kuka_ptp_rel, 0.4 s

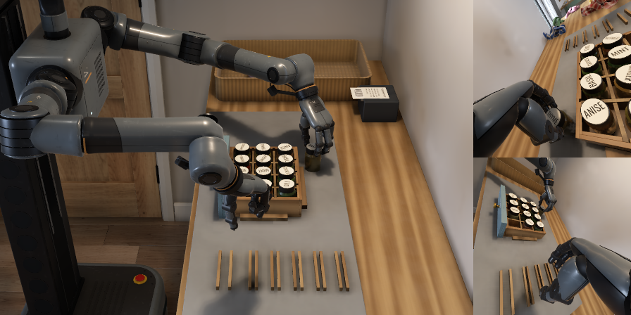R joints 67 104 -69 97 131 -57 -47, 545 -439 182, 1 -1 -100, 68 73 0, 48, tips 17 14 124, 26 79 124, 6 79 125, -13 40 67. L joints 67 26 -51 65 73 -60 -11, 715 -2 84, 0 0 -100, -59 81 0, 36, tips 17 -18 124, 26 -71 125, 6 -70 125, -13 -40 67. Torso joints 588. Camera 599 -1515 1034, -5 84 -55, 100 5 -2

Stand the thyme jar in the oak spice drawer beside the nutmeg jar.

R: PTP_REL {A1 -0.01, A2 0.08, A3 0.00, A4 0.07, A5 0.04, A6 0.03, A7 -0.02}
L: PTP_REL {A1 0.58, A2 0.37, A3 0.41, A4 0.55, A5 0.18, A6 -0.88, A7 0.42}
L: GRIP(16.9)
L: SET_thumb({thumb_x 3.6, thumb_y -37.9, thumb_z -14.8})
L: SET_index({index_x -1.5, index_y 19.8, index_z -7.3})
L: SET_middle({middle_x 0.0, middle_y 16.2, middle_z -7.6})
L: SET_ring({ring_x 0.1, ring_y -0.1, ring_z -3.4})
